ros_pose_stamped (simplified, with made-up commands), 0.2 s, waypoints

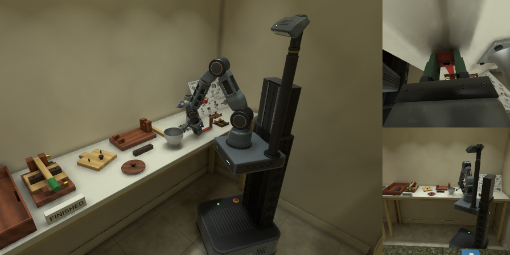R 239 -257 29, -32 -21 -92, 52 -85 2, 32. Base. Camera 674 1051 745, -25 -86 -44, -96 28 2
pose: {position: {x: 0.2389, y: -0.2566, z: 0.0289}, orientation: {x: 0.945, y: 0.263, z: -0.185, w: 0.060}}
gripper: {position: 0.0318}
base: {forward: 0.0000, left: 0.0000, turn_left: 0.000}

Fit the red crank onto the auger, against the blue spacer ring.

pose: {position: {x: 0.2404, y: -0.2577, z: 0.0450}, orientation: {x: 0.956, y: 0.199, z: -0.202, w: 0.078}}
gripper: {position: 0.0000}
